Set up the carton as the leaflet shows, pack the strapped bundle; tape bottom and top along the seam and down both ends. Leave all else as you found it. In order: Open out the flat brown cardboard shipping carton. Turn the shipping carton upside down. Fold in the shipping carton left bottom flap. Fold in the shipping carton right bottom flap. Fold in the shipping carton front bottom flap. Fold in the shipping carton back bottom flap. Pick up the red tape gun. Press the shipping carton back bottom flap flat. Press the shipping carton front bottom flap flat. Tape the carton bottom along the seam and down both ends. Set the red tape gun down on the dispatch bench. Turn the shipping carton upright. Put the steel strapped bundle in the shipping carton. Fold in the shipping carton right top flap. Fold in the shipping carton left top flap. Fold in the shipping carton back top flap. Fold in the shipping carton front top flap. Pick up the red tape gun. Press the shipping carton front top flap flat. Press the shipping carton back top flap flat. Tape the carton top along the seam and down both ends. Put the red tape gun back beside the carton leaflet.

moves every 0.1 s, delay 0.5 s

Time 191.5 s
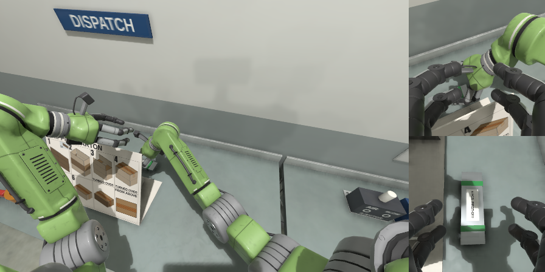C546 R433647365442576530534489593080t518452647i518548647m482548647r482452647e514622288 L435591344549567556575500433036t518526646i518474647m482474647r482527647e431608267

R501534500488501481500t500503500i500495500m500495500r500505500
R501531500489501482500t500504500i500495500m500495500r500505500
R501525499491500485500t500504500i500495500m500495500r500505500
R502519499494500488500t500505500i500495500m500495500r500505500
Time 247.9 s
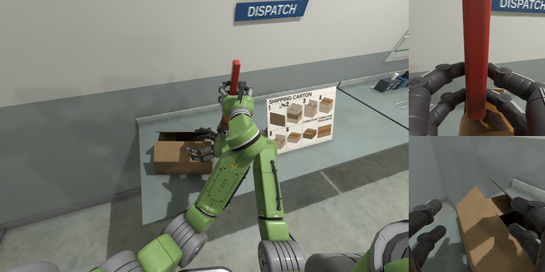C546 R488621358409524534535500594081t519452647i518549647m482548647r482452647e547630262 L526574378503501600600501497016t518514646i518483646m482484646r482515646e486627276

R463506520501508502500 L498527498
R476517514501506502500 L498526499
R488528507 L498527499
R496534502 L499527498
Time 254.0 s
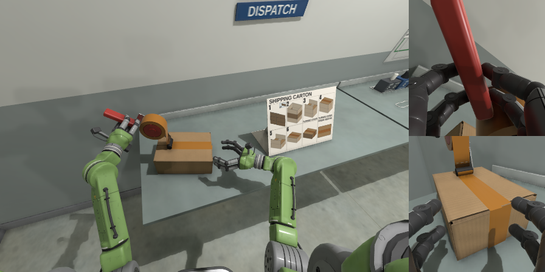C546 R519644364411517542543500590081t519452647i518549647m482548646r482451646e552636262 L420612380503501600575434498017t519511645i518478647m482489645r482522647e444646253

R491511508 L479510497501500488500t499481489i501539479m501521490r501460478
R493506500 L486508497500500489500i501539480m501524489r501460477
R498502499 L487508497500499488500t500481490i501541476m501529486r501463477
L486506497500499486500i501539478m501537482r501472483
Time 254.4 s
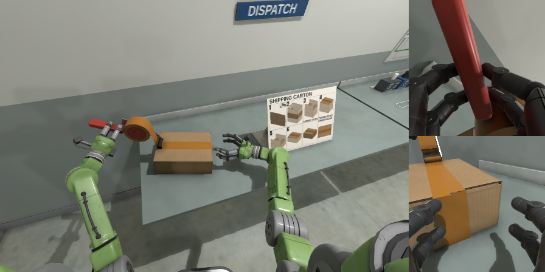C546 R523653381411517542543501590081t519452647i518549647m482548646r482451646e558633281 L404620380504501600560420498017t519511645i518478647m482488645r482521647e439646255

R501499499 L486507497500500484500i501538479m501539480r501472483
L492504498500500489500i501538479m501538481r501473484
L497500498i501538479m501536483r501473484
L500499498500500498500
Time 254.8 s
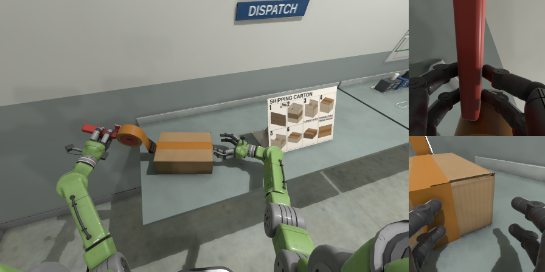C546 R521658387411517543544501590081t519452647i518549647m482548646r482451646e558631286 L393626379504501600541409499016t516511644i518479647m482479648r482510644e436646256

hold
Lm501537481
hold
L501498499
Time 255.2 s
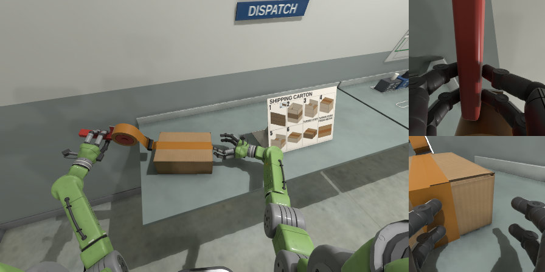C546 R520658387412518543544501590081t519452647i518549647m482548646r482451646e558632286 L389629379504501600526403500016t516511644i518479647m482480648r482511644e434645257

R501499499 L502498499t502482491i500539478m500536483r500473485
R502499499 L503498499
L502498499m500537482
Lm500538480
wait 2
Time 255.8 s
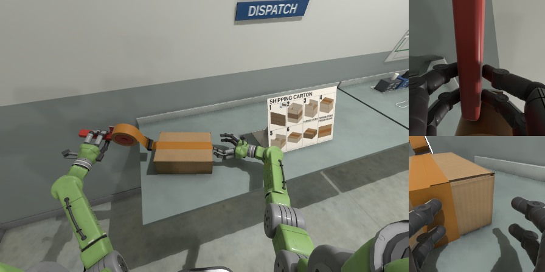C546 R520658387412518543544501590081t519452647i518549647m482548646r482451646e558632286 L388629379504501600526403500016t516511644i518479647m482480648r482511644e434645257

R498499499 L505503500500502498500i500539477m500536482
R496499499 L510507501500504497500
R495499498 L511507500499503493500m500537481
R496499498 L510504499500501490500
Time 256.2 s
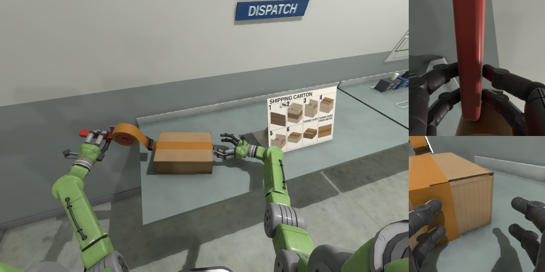C546 R521658387412517543544501590081t519452647i518549647m482548646r482451646e558632286 L389629379504501600526403500016t517511644i518480647m482480648r482511645e434645257

R496499499 L506505499
L504509499t502480490m499536482r499474486
R496499500 L506508499500501499500
Rt500497500 L508504500500501501500
